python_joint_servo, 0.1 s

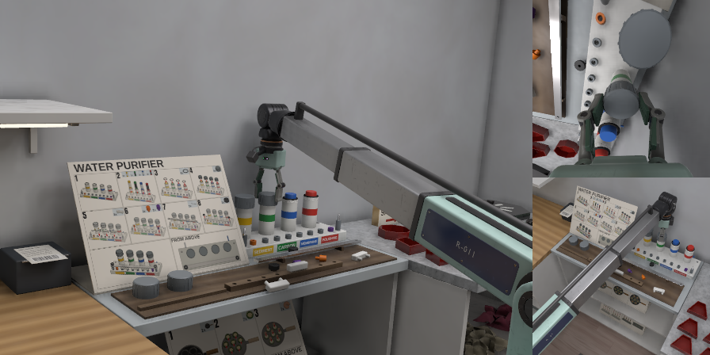R joints 11 101 259 259 0 -101 60, 992 -180 142, 0 0 -100, 94 33 0, 55. Torso joints 546. Base. Camera -327 943 495, 75 -64 -17, -64 -77 6
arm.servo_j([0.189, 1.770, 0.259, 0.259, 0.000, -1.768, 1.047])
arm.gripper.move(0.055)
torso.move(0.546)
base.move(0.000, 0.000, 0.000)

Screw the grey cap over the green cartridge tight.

arm.servo_j([0.189, 1.770, 0.259, 0.259, 0.000, -1.768, 1.202])
arm.gripper.move(0.045)
